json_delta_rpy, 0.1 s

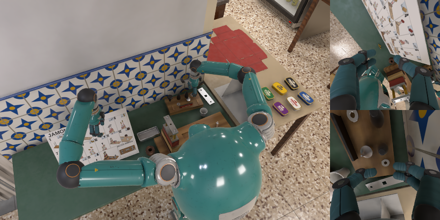R 559 -217 69, 0 0 -100, 97 -24 0, 32, tips 0 -25 130, 12 24 131, -12 24 131. L 356 401 342, 0 0 -100, 84 -54 0, 39, tips 0 28 145, 12 -28 146, -12 -28 146. Base. Camera -312 362 1336, 52 -23 -82, -41 -91 -1

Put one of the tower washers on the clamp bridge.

{"right": {"position": {"x": 0.1, "y": 0.2, "z": -11.5}}}
